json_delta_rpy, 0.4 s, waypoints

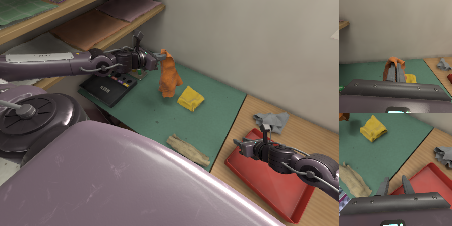R 465 -109 139, 41 41 -82, 71 -71 0, 35. L 534 373 338, 91 -18 -38, -20 -98 0, 2. Base. Head 35 59. Camera 109 39 743, 42 29 -86, 57 -82 0

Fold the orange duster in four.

{"right": {"position": {"x": 0.3, "y": 0.0, "z": 0.1}}, "left": {"position": {"x": -0.5, "y": -1.0, "z": 1.6}, "rotation": {"roll": 0.1, "pitch": -0.1, "yaw": -0.5}, "grip": 0.03}, "base": {"forward": 0.1, "left": 0.0, "turn_left": 0.0}}
